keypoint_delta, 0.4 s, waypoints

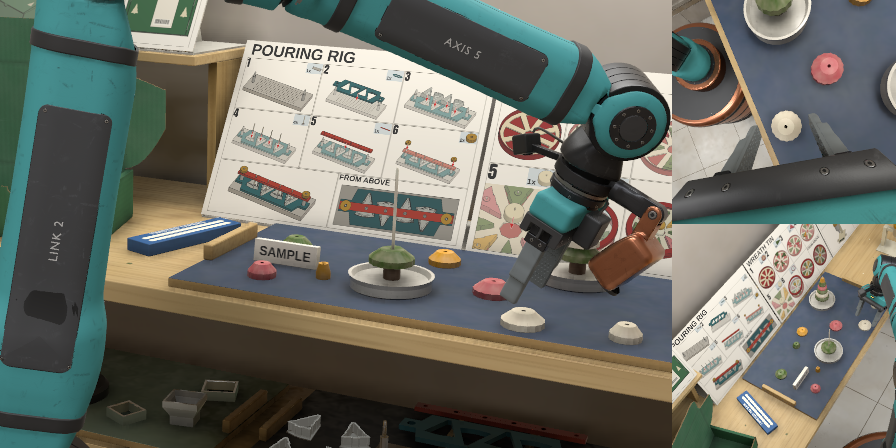R 232 368 1211, -33 92 21, 55 0 84, 67. Camera 432, 1 25 97, 100 -4 0

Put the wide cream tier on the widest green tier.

R500535499
